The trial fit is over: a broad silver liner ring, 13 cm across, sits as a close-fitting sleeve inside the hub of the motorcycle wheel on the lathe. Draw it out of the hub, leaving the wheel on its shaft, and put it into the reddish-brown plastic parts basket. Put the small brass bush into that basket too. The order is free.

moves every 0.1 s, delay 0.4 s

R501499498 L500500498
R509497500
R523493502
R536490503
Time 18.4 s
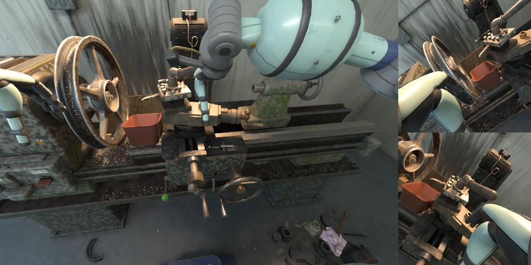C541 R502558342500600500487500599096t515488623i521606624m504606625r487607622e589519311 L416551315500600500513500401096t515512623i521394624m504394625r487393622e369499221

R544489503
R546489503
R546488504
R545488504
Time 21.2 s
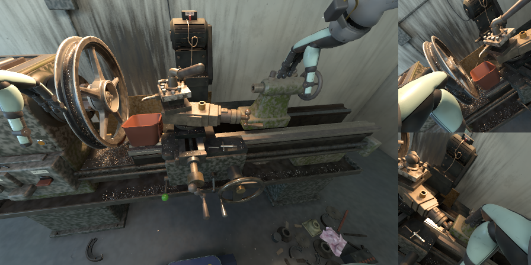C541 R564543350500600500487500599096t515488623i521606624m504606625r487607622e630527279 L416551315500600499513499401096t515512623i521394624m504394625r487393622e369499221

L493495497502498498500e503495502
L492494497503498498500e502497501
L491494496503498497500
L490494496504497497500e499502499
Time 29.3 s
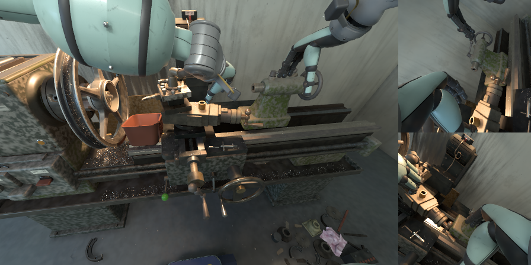C541 R564542350500600500487500599096t515488623i521606624m504606625r487607622e630527278 L514559359478587544437521425051t515486624i521420626m504420625r488419622e436498293

L496520529503495508500e520545513
L495515522502497506500e516538509
L496508511502498503500e510525505
Le505515503
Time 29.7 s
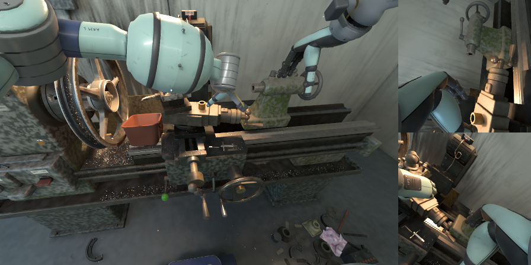C541 R564542350500600500487500599096t515488623i521606624m504606625r487607622e630527278 L515570374459580545441514421052t515487624i521420626m504420625r488419622e446509299

hold
hold
hold
hold
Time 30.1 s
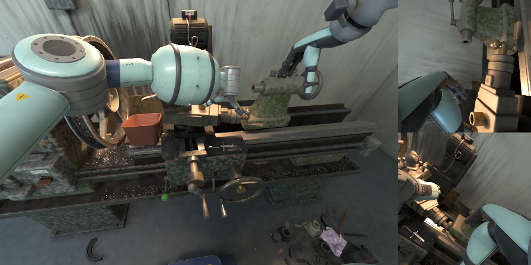C541 R564542350500600500487500599096t515488623i521606624m504606625r487607622e630526278 L513577384450574545444512418052t515487624i521420626m504420625r488419622e452522302

L499499499
L499499499
hold
hold
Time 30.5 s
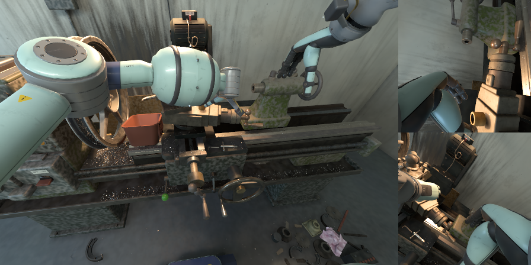C541 R564542350500600500487500599096t515488623i521606624m504606625r487607622e630527278 L513577384450574545444512418052t515487624i521420626m504420625r488419622e452522302

L496505504500500502500e505517503
L492512510500499503500e504528504
L489515513501498503500e506533505
L489514512501498503500e505532503
L490513510501499502500e505531503
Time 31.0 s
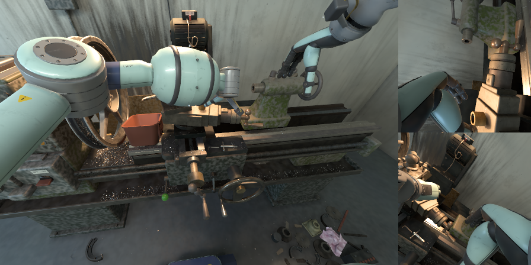C541 R564542350500600500487500599096t515488623i521606624m504606625r487607622e630527278 L513577385450574545444512418052t515487624i521420626m504420625r488419622e452524303

L492511507501499501500e504527501
L492509505501500501500e504522501
L493508503t500498500i500502500m500502500r500502500e504518501
Re495499508 L494506502m500501500r500503500e504517500
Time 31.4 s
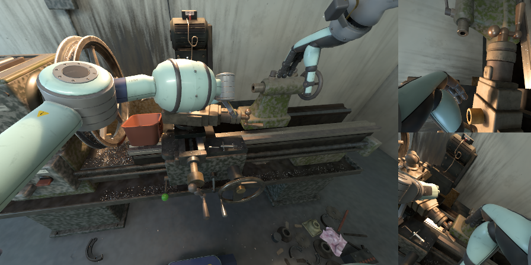C541 R564542350500600500487500599096t515488623i521606624m504606625r487607622e630527278 L509582390446572544446510417052t515487624i521420626m504420625r488419622e452532304

L495504501t500491499i500505499m500502499r500503500e504517500
L497503499t500498500i500502500m500502500e506513500
Lt500495500i500504500m500503500
L500499498t500502500i500499500m500501500
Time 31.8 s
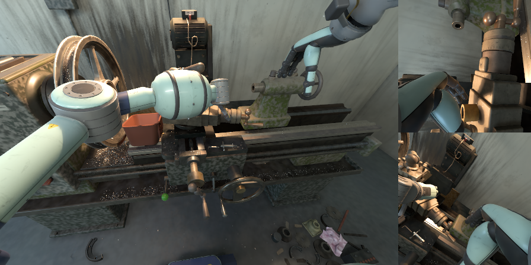C541 R564542350500600500487500599096t515488623i521606624m504606625r487607622e630526278 L505587394445570544446510417050t515486624i521421626m504421625r488420622e450540305

Lt499500500i500501500m500501500r500502500
Lt500497500i500503500m500504500r500505500
Lt500497500i500502500m500501500r500505500
Lt501491499i500505500m500502500
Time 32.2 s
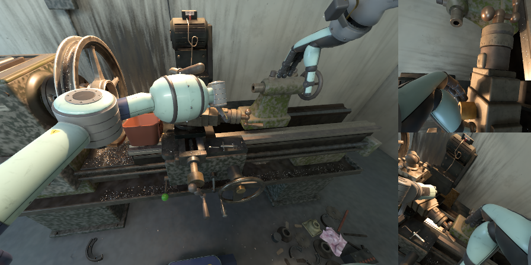C541 R564542350500600500487500599096t515488623i521606624m504606625r487607622e630527278 L504589395445570545446510417042t515481624i521425625m504423625r488422622e450542305

Lt500499500i500502500m500502500
Lt500497500i500503500m500502500
Lt500491499i500506499m500504500r500506500
L499499498t501484496i500509498m500505499
Lt501483496i500510498m500506499r500505500e508511500
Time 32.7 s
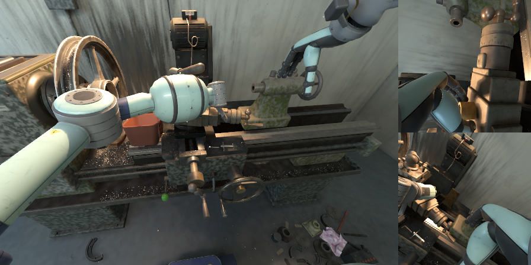C541 R564542350500600500487500599096t515488623i521606624m504606625r487607622e630527278 L504589395445570545446510417034t516476624i521428625m504426625r488427622e450542305

Lt501484495i500512497m500506498r500503500
Li499514497m500504499r500503500
Lt502485496m500504499r500503500
L499500498e508510500
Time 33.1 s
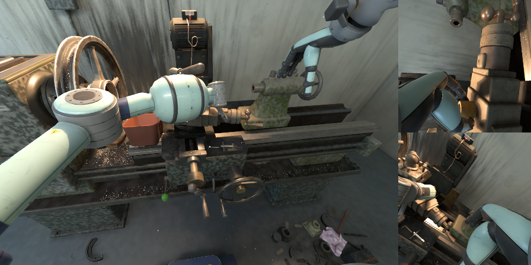C541 R564542350500600500487500599096t515488623i521606624m504606625r487607622e630526278 L504589395445570545446510417025t515471623i521431625m504431625r488432622e449543305

Lt502488497i500512497m500502500e508511500
Lt501490498i500510498m500501500
hold
hold
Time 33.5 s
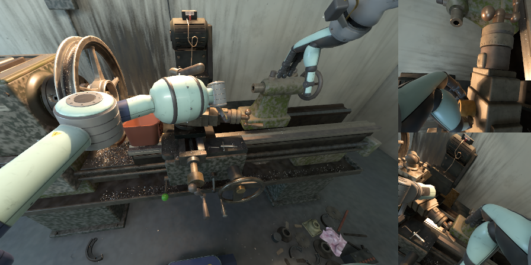C541 R564542350500600500487500599096t515488623i521606624m504606625r487607622e630527278 L504589395445570545446510417024t515470623i521431626m504433624r488436622e449543305

Lt501488497i499512497m500503500r500502500
hold
hold
hold
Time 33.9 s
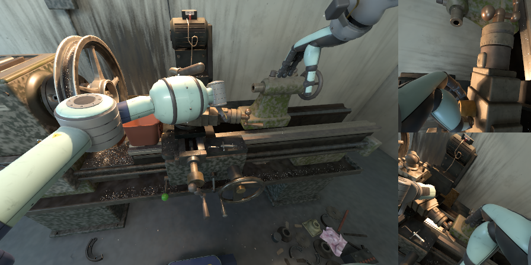C541 R564542350500600500487500599096t515488623i521606624m504606625r487607622e630526278 L504589395445570545446510417024t515471624i521431626m504434625r488438622e449544305

hold
L498497488500499501500e502509500
L496493478501498502500e494511500
L494491472502498502500
L491492468502497502500t502486496i500513497m500502499
L483494465502496503500t503484495i500514496
L473497464503496503500t503482495i499515496m500503499
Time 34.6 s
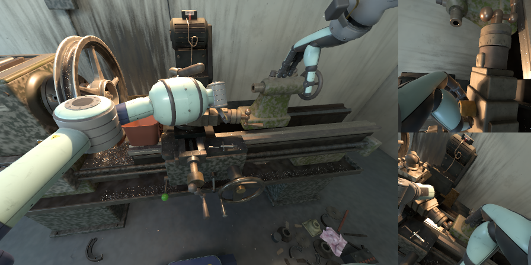C541 R564542350500600500487500599096t515488623i521606624m504606625r487607622e630527278 L504588392444570544447510416023t515471624i521432626m504434625r488438622e448545304

L462501468503495503500
L455505472503494503500e463503494
L452507476503494502500
L451507479502494502500
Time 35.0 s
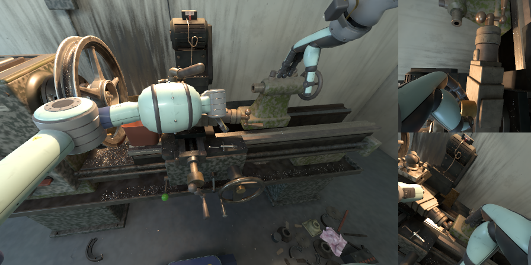C541 R564542350500600500487500599096t515488623i521606624m504606625r487607622e630527278 L496586377439566545450512414022t515471624i522432626m504435625r488438622e435546304

L450508483502494502500
L448508487502493502500e464504486
L449507493502493502500e469502486
L449507500502493502500e473504486
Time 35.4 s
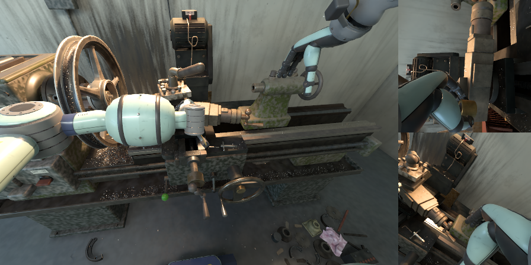C541 R564542350500600500487500599096t515488623i521606624m504606625r487607622e630526278 L475588367434562542457515411022t515471624i521432626m504436625r488438622e417547300

L450508509501493502500e477505487
L451508516501493501500e482504489
L452507521501492501500e488504492
L454507524500492500500e495505496
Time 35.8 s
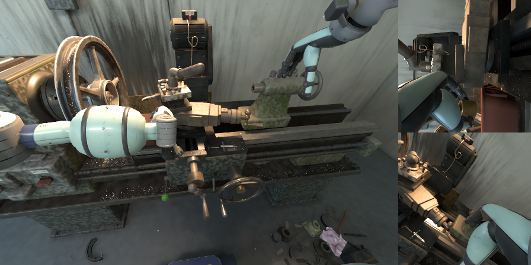C541 R564542350500600500487500599096t515488623i521606624m504606625r487607622e630527278 L455592364429559538464516408022t515471624i521432626m504436625r488438622e405548295

L457509526500493500500e501506500
L459511529500493499500
L469512532499493497500
L479513533498494496500
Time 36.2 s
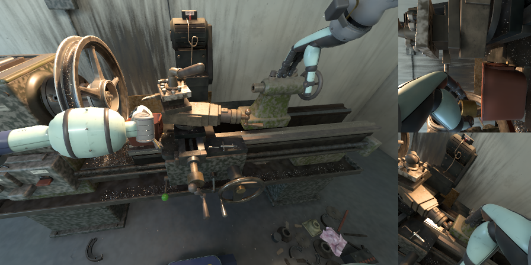C541 R564542350500600500487500599096t515488623i521606624m504606625r487607622e630527278 L432596373424558529476517404022t515471624i521432626m504436625r488438622e394549289

L493514529497495494500
L503514523497497494500
L506507512498499496500
hold
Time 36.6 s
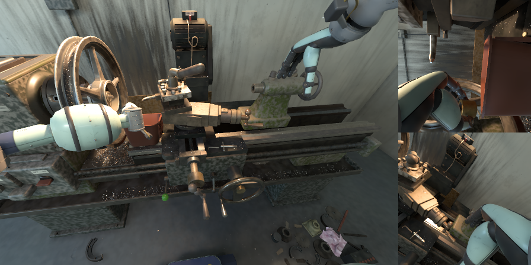C541 R564543350500600500487500599096t515488623i521606624m504606625r487607622e630527278 L417602387423561520487515402022t515471624i521432626m504436625r488439622e397552290

L503499498
hold
L502500499
L504507504499499498500
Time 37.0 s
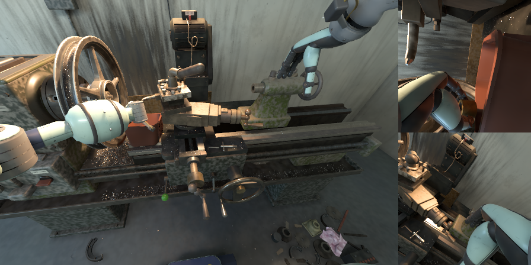C541 R564543350500600500487500599096t515488623i521606624m504606625r487607622e630527278 L417607393426566515491512401022t515471624i521432626m504436625r488439622e403554294

L507515509497499495500
L508519510495499493500
L508521509494499491500
L509523505494499490500
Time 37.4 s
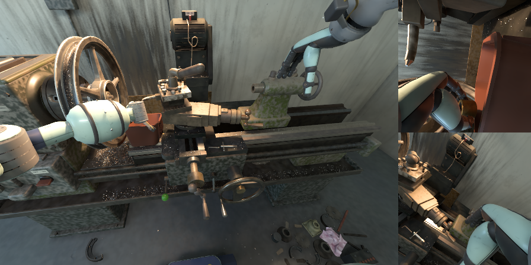C541 R564543350500600500487500599096t515488623i521606624m504606625r487607622e630527278 L418608395427567514492512401022t515471624i521432626m504436625r488439622e405555294

L510522502493499490500
L510520499493499490500
L510518497493500489500
L509515496494500490500
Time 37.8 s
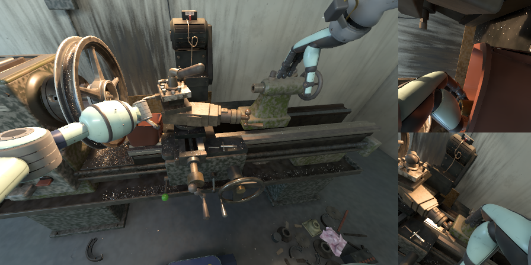C541 R564543350500600500487500599096t515488623i521606624m504606625r487607622e630527278 L421617399434575507494505400022t515471624i521432626m504436625r488439622e412559297

L508512495495500491500
L507509494495500493500
L505507493496500494500
L505505492497499495500
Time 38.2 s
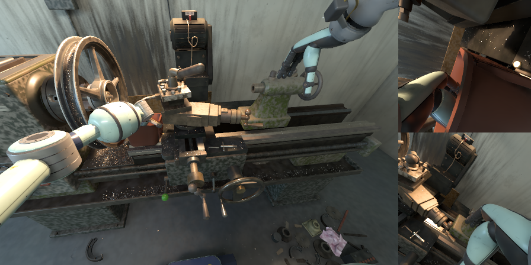C541 R564543350500600500487500599096t515488623i521606624m504606625r487607622e630527278 L426628399448586496496493400022t515471624i521432626m504436625r488439622e422563299

L503504491498499496500t501487496i500512497m500501499
L503501492499500498500t500496499i500504499
Lt500501500i500499500m500499500
L501495492r500499500
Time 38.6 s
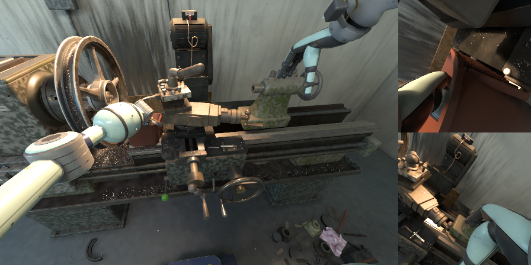C541 R564543350500600500487500599096t515488623i521606624m504606625r487607622e630527278 L429633399457590490496487401022t515471624i521432626m504436625r488439622e427564300

L501495491i500499500m500499500r500498500
Lt500501500m500498500r500498500
Lt500503500i500497500m500496500r500496500
Lt500507500i500494499m500493500r500492500
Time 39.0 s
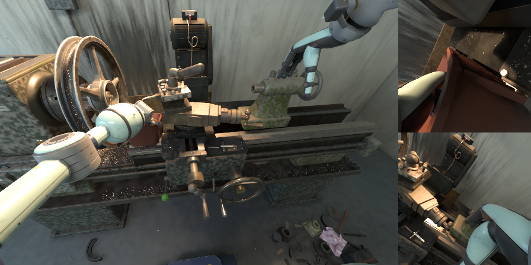C541 R564543350500600500487500599096t515488623i521606624m504606625r487607622e630527278 L430634399458590489495486401025t515472624i521430626m504435625r488438622e429565300

Li500496499r500490500
Li500499500m500496501
Lt500502500i500502500
hold
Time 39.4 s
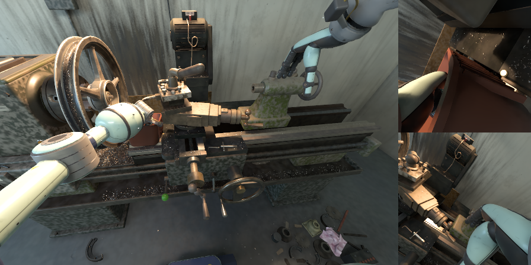C541 R564543350500600500487500599096t515488623i521606624m504606625r487607622e630527278 L430634399458590489495486401032t515475624i521426626m504430625r488433622e429565300

hold
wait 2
L501496492
hold
hold
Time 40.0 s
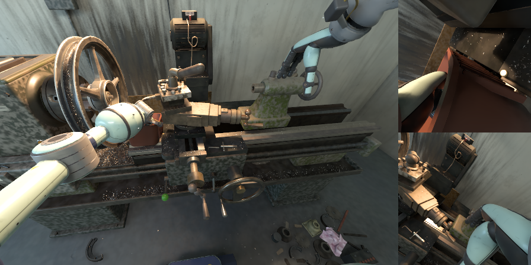C541 R564543350500600500487500599096t515488623i521606624m504606625r487607622e630527278 L430634399458590489495486401038t515479624i521426625m504426625r488426622e429565300

hold
L498488490500500501500t500504500i500497500m500496500r500496500
L496481486499500503500i500496500
L494479483499499504500e492491501
L497482480498499503500i500499500
L498481479498499502500t500504500i500497500m500497500r500496500
L501483479498499502500t500507500i500493500m500493500r500493500
L501483479498499502500t500509500i500493500
